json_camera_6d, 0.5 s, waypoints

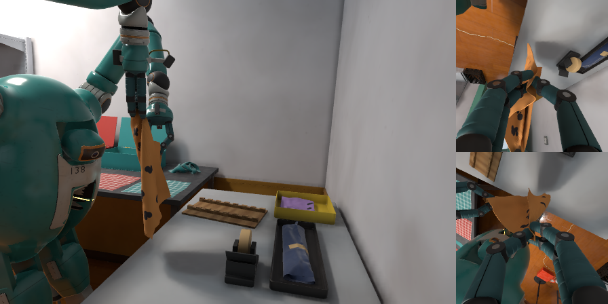R -209 -95 681, -8 92 39, 22 40 -89, 0, tips 0 -7 146, 12 5 148, -12 0 146. L -207 -7 871, 8 93 -35, 99 -4 13, 0, tips 0 5 146, 12 -6 147, -12 -5 148. Base. Camera 420, 5 -99 -17
{"right": {"position": [-0.209, -0.095, 0.681], "rotation": [0.972, -0.010, 0.235, 0.220, 0.399, -0.890], "gripper": 0.000, "thumb": [0.000, -0.007, 0.146], "index": [0.012, 0.005, 0.148], "middle": [-0.012, 0.000, 0.146]}, "left": {"position": [-0.207, -0.007, 0.871], "rotation": [-0.112, 0.362, 0.925, 0.990, -0.037, 0.134], "gripper": 0.000, "thumb": [0.000, 0.005, 0.146], "index": [0.012, -0.006, 0.147], "middle": [-0.012, -0.005, 0.148]}, "base": [0.000, 0.000, 0.000]}

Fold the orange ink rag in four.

{"right": {"position": [-0.251, -0.068, 0.684], "rotation": [0.996, 0.075, -0.039, -0.070, 0.463, -0.884], "gripper": 0.001, "thumb": [0.000, 0.010, 0.138], "index": [0.012, -0.011, 0.141], "middle": [-0.012, -0.008, 0.141]}, "left": {"position": [-0.229, -0.043, 0.892], "rotation": [-0.064, 0.067, 0.996, 0.998, -0.005, 0.064], "gripper": 0.000, "thumb": [0.000, -0.011, 0.138], "index": [0.012, 0.006, 0.141], "middle": [-0.012, 0.009, 0.141]}, "base": [0.000, 0.000, 0.000]}
